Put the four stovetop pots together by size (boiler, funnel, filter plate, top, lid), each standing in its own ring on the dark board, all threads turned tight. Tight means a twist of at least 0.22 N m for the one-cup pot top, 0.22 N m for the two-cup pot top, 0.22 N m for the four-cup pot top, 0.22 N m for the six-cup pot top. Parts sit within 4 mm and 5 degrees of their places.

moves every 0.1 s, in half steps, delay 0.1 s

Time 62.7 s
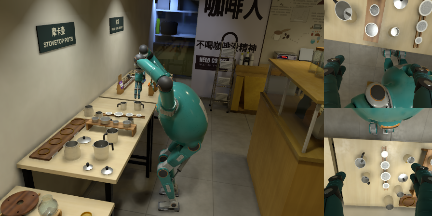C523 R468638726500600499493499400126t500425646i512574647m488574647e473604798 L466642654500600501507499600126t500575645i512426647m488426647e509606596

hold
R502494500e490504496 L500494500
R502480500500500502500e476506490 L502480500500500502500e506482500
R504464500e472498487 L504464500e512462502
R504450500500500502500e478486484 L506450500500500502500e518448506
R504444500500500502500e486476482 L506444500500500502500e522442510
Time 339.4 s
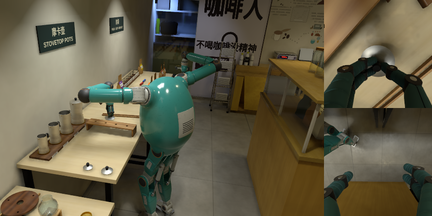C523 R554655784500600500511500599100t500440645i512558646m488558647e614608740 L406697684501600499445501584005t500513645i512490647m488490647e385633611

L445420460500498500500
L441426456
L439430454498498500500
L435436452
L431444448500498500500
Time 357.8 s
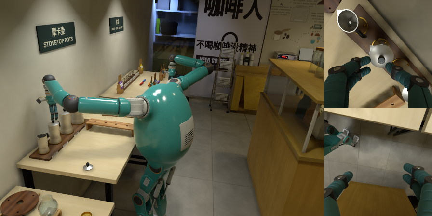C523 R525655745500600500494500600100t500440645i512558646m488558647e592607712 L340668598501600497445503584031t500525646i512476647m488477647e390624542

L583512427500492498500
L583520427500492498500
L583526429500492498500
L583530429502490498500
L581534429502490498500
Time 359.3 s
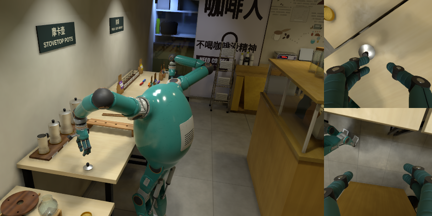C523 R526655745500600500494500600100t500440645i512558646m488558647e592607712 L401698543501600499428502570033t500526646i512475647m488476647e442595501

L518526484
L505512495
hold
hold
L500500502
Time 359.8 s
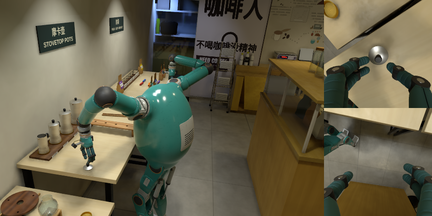C523 R526655745500600500494500600100t500440645i512558646m488558647e592607712 L405704540502600499428502569033t500526646i512475647m488476647e442594501

hold
L500502500t500495500i500504500m500505500
L496510499t500494500i500505500m500506500
L494518499500500502500t500494500i500505500m500506500
L494526499t500494500i500505500m500506500
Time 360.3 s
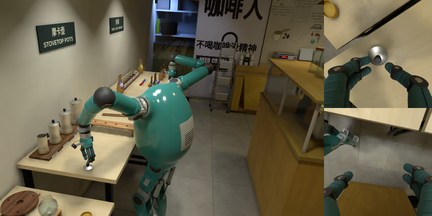C523 R526655745500600500494500600100t500440645i512558646m488558647e592607712 L404706540501600499428502569024t500521646i512479647m488481647e441596501

L496530499t500494500i500505500m500506500
L498526500t500494500i500505500m500506500
L500518500t500494500i500505500m500506500
L500510500t500494500i500505500m500507500
L500504500498500500500t500494499i500505500m500507499
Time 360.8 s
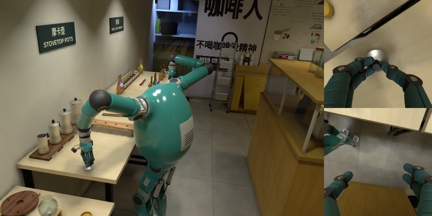C523 R525655745500600500494500600100t500440645i512558646m488558647e592607712 L403711540501600499428501569009t500513646i512485647m488488647e436599501

Lt500498499i500501500m500502499
Lt500495497i500503498m500504497
Lt500492496i500506497m500506497
Lt500491496i500507497
hold
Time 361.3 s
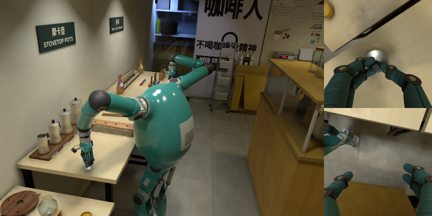C523 R525655745500600500494500600100t500440645i512558646m488558647e592607712 L403712540501600498428502569006t500511645i512486646m488490646e436599501

hold
L498486500
L493470503
L472454512
L451444521
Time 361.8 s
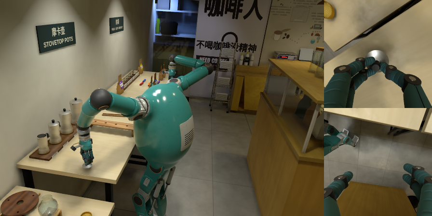C523 R526655745500600500494500600100t500440645i512558646m488558647e592607712 L401706541501600498428502569006t500511645i512486646m488490647e438597501

L433440529
L425442534500502500500
L421444533
L421444533
L418446535
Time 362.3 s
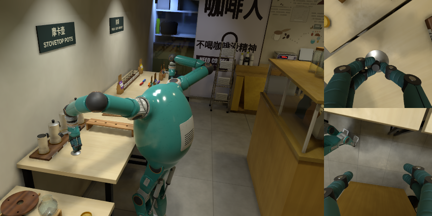C523 R525655745500600500494500600100t500440645i512558646m488558647e592607712 L381690550501600498428502570006t500511645i512486646m488490647e430603502

L416450537500502502500
L414456538
L412458538500502500500
L412464538
L410468540500502502500e432538553
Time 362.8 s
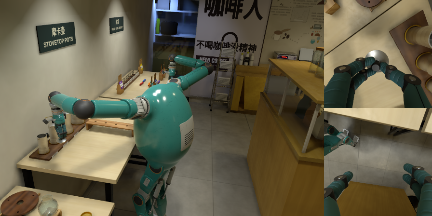C523 R525655745500600500494500600100t500440645i512558646m488558647e592607712 L358678560502600499429502571006t500511645i512486646m488490647e412616510

L408472539
L408474539
L412488538
L420492535
L446502523
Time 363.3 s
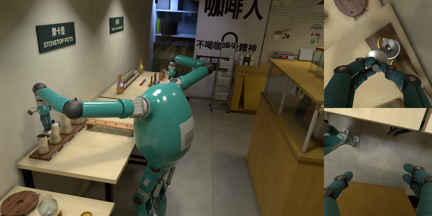C523 R525655745500600500494500600100t500440645i512558646m488558647e592607712 L335673570502600499430502571006t500511645i512486646m488490647e395624530

L472508512
L490506503
hold
hold
L500502500
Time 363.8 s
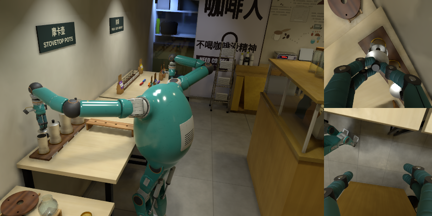C523 R526655745500600500494500600100t500440645i512558646m488558647e592607712 L331674572501600499430502571006t500511645i512486646m488490647e393625533

hold
hold
L492520497496500499500
L489540494492500499500
L490542497
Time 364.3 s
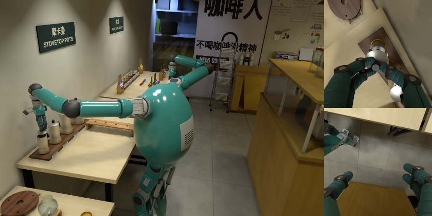C523 R526655745500600500494500600100t500440645i512558646m488558647e592607712 L330678571502600496430504571006t500511645i512486646m488490647e393627535

L496526497
L500512498
hold
hold
hold
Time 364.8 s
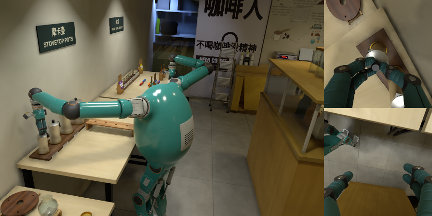C523 R526655745500600500494500600100t500440645i512558646m488558647e592607712 L329682571502600496430504571005t500511645i512486646m488490647e392628535

L500500502498500500500t500496499i500504499m500503499
Lt500501500i500501500m500500501
Lt500502500i500498500m500498500
L500498500t500503500i500497500m500497500
L500492500t500503500i500496500m500496500
L500484500t500508500i500492500m500490500
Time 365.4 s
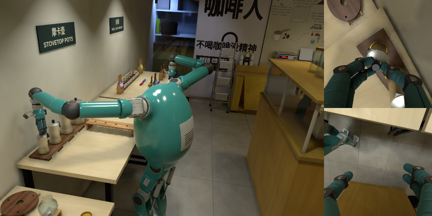C523 R525655745500600500494500600100t500440645i512558646m488558647e592607712 L329682571502600495430505571010t500514645i512484647m488488647e392628535

L500478500t500508500
L500478498i500496500
L500486500i500499500
Li500501500
L500500500
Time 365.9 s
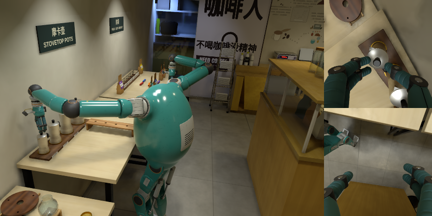C523 R526655745500600500494500600100t500440645i512558646m488558647e592607712 L329677571502600495430505571026t500522645i512478647m488479647e392626536

hold
L504498501t500504500i500497500m500496500
L519492509t500513500i500488500m500488500
L538482517502500500500t500519500i500482500m500482500
L557470526
L572462532504500501500t500509500
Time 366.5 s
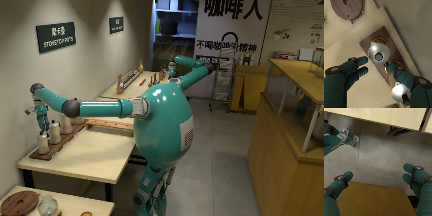C523 R525655745500600500494500600100t500440645i512558646m488558647e592607712 L335674573502600495430504571051t500535646i512467647m488467647e394624531

L578458537504500501500
L580458537504500501500
L580458537504500501500
L578460535504500501500
L572462534
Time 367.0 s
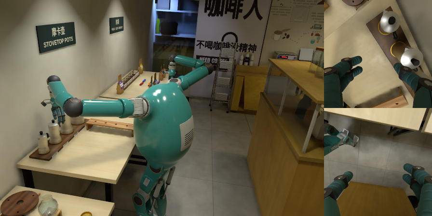C523 R525655745500600500494500600100t500440645i512558646m488558647e592607712 L356663583499600498430501571063t500541646i512461647m488461647e399619525

L563468529502500498500
L542478520502500498500
L521488511
L508496503
hold
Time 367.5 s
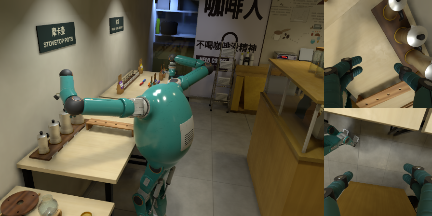C523 R525655745500600500494500600100t500440645i512558646m488558647e592607712 L368656589500600500430500571063t500541646i512460647m488461647e400617524

L500500500
hold
hold
hold
hold
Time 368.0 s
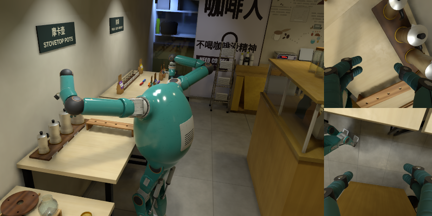C523 R525655745500600500494500600100t500440645i512558646m488558647e592607712 L368656589500600500430500571063t500541646i512460647m488461647e400617524

hold
hold
hold
hold
hold
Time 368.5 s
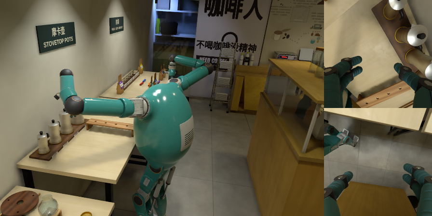C523 R525655745500600500494500600100t500440645i512558646m488558647e592607712 L368656589500600500430500571063t500541646i512460647m488461647e400617524

done
